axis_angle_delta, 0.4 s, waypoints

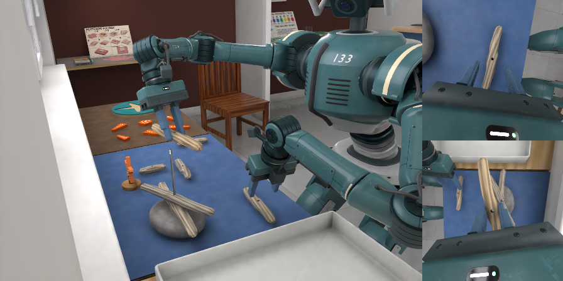R 527 -34 234, -11 41 -90, 96 27 1, 25. L 327 44 71, -2 -43 -90, -100 6 -1, 56. Base. Camera 743 766 538, -33 -87 -37, -93 38 -5

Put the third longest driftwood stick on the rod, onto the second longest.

right position: 2.0 2.3 -0.4; rotation: -0.27 0.93 0.25 0.2; gripper: 1.2
left gripper: 5.7
base: 0.0 0.0 0.0
